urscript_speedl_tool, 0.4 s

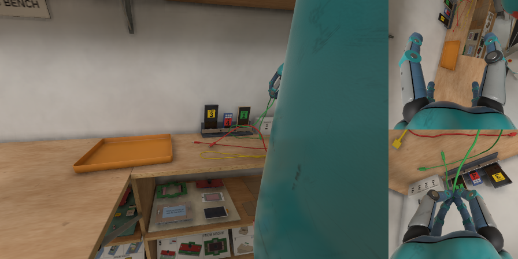R 315 47 523, -14 87 48, -53 -47 70, 4, tips 0 -8 122, 9 0 122, 0 9 123, -8 0 123. L -246 -161 17, 39 55 74, 85 9 -52, 126, tips 0 73 123, 73 0 123, 0 -73 123, -73 0 123. Base. Head -57 20. Camera 282, 0 34 94, 100 0 0

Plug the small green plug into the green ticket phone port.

speedl(in_tool([-0.035, -0.032, 0.030, -0.14, 0.24, -0.51]), a=5) # right
rq_move(255) # right
set_thumb([0.000, 0.000, 0.000]) # right
set_index([0.000, 0.000, 0.000]) # right
set_middle([0.000, 0.000, 0.000]) # right
set_ring([0.000, 0.000, 0.000]) # right
speedl(in_tool([0.000, 0.000, 0.000, 0.00, 0.00, 0.00]), a=5) # left
rq_move(0) # left
set_thumb([0.000, 0.000, 0.000]) # left
set_index([0.000, 0.000, 0.000]) # left
set_middle([0.000, 0.000, 0.000]) # left
set_ring([0.000, 0.000, 0.000]) # left
set_base([0.000, 0.000, 0.000])
set_head([0.00, 0.00])
